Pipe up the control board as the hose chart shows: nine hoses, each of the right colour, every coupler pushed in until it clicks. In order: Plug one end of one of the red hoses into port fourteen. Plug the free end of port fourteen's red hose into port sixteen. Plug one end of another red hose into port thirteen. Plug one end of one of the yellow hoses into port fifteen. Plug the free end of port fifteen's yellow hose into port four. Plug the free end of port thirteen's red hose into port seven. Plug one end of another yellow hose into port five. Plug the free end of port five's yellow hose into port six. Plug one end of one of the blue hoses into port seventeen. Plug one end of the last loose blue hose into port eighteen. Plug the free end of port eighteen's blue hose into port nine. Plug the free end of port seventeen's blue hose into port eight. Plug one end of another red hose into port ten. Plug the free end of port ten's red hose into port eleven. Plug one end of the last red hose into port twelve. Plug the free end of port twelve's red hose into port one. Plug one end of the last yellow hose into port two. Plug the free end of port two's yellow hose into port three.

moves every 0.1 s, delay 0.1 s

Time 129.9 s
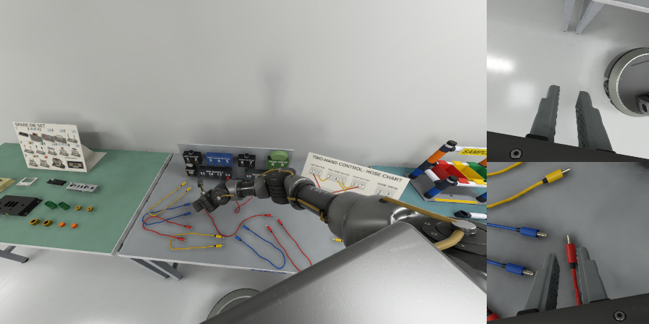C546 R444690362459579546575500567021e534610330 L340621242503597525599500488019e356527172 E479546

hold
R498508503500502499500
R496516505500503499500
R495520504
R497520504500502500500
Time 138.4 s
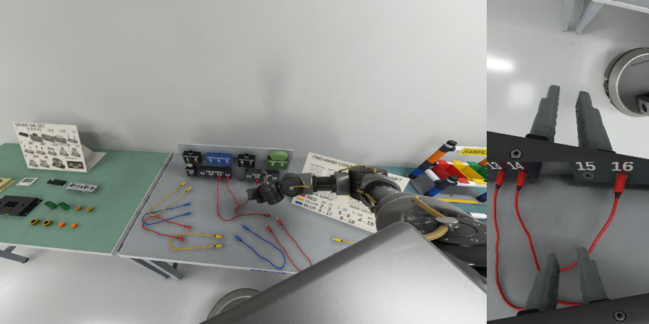C546 R512677365465579551592517537020e599605328 L340621242503597525599500488019e356527171 E479546

R549502469499486498500
R549503468499486497500
R549503469500485497500
R549503469500485497500
R550502469500485497500
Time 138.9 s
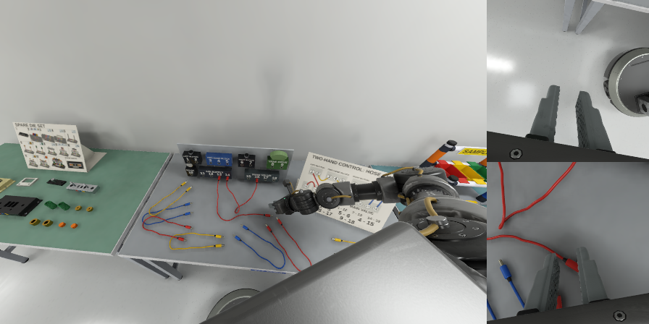C546 R538678349458581540580513559020e623593316 L340621242503597525599500488019e356527172 E479546

R550502469500486497500
R550503468501486497500
R550503468501486497500
R550502468501486498500
R550502469501486498500
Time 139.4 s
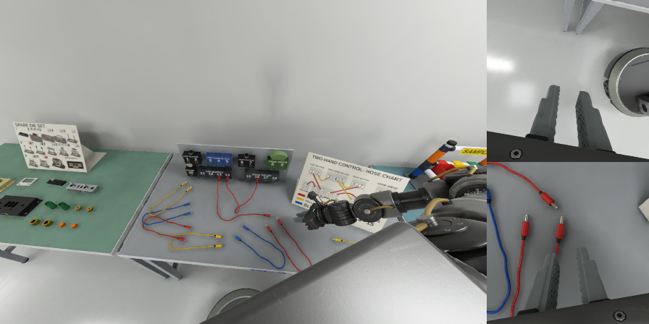C546 R563679333453583529563508577020e639578304 L340621242503597525599500488019e356527172 E479546

R550503469501486498500
R549504469501486497500
R549504468501486497500
R550505468501485497500
R550507468502484497500
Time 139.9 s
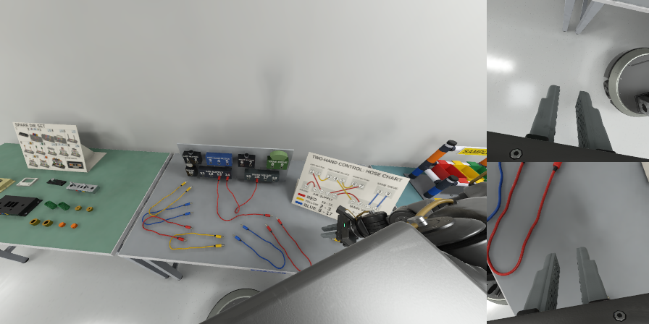C546 R589681316451585519542504591020e646564296 L340621242503597525599500488019e356527171 E479546

R546509470502484497500
R541512473502484498500
R533515478501488498500
R523520484501494499500
R513518490
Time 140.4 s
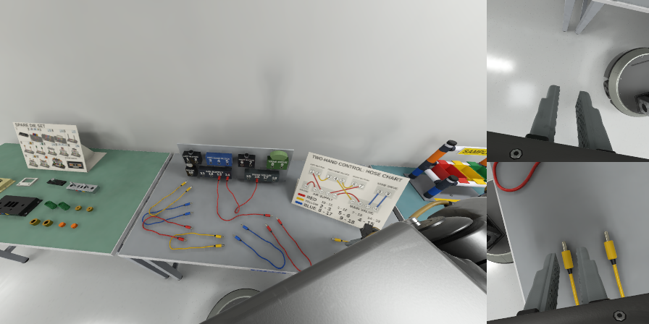C546 R610687303451587509518500598020e647562294 L340621242503597525599500488019e356527172 E479546

hold
hold
hold
R500500500
hold
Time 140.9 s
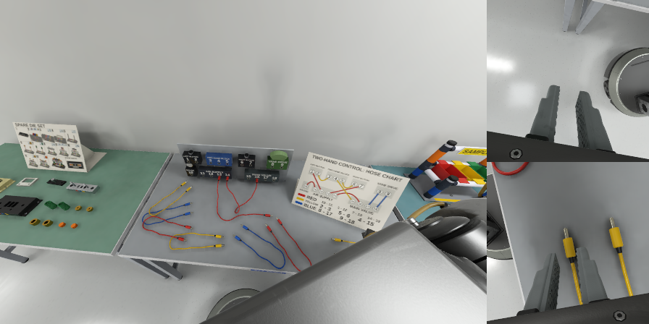C546 R612690301451587509517500598020e646566294 L340621242503597525599500488019e356527172 E479546

R498505501500499500500
R493512502
R491518502
R493520501499500500500
R496519501e494519504
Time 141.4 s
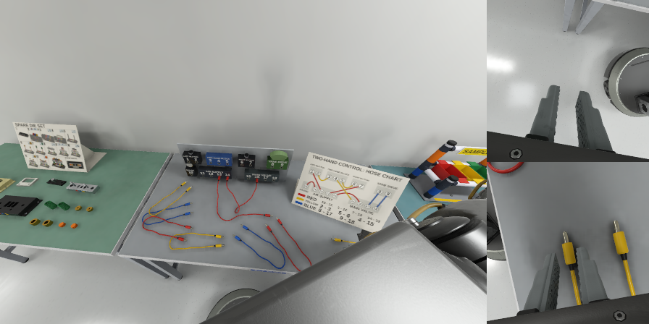C546 R610696301451587508516500599020e645570294 L340621242503597525599500488019e356527171 E479546

R498515501e494515505
R499511500
R499507499
R500503499
hold
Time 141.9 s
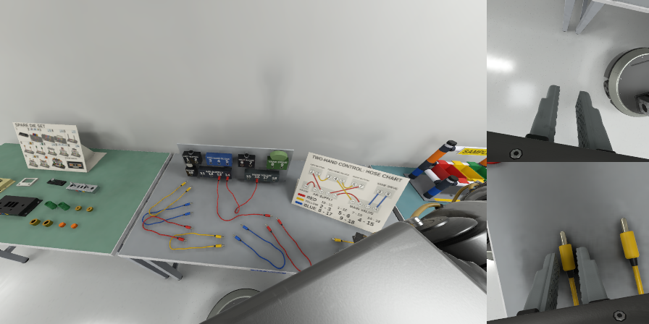C546 R609702302451587508516500599020e643578296 L340621242503597525599500488019e356527171 E479546

R500500500500500500480
hold
R500501500
hold
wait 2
R500492500
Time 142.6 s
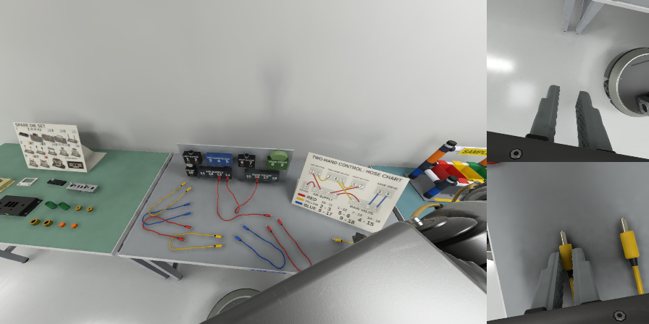C546 R609702302450587508516500599011e643578296 L340621242503597525599500488019e356527172 E479546

R500482500
R499472501
R498465501
R496457503
R495452504500500500500
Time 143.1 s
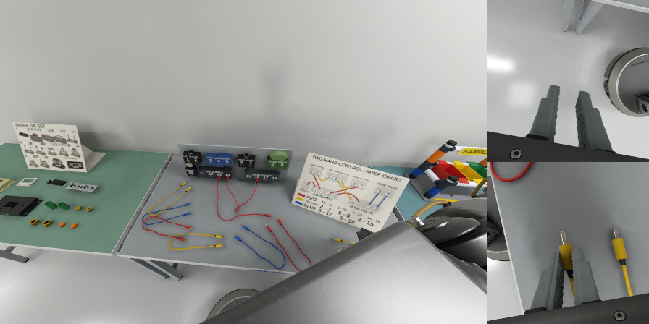C546 R609690302451587508517500599011e646568295 L340621242503597525599500488019e356527172 E479546

R492448506499502500500
R488447508498504501500
R483449513497508501500
R478451516496511502500
R472458521495514502500
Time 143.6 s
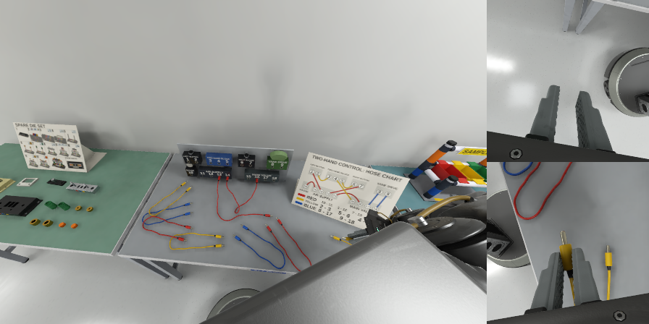C546 R602663307452587510525503597011e648543289 L340621242503597525599500488019e356527172 E479546

R467465526495516503500
R462477531495517503500
R459487533494518503500
R456494534494518504500
R456498534495518504500
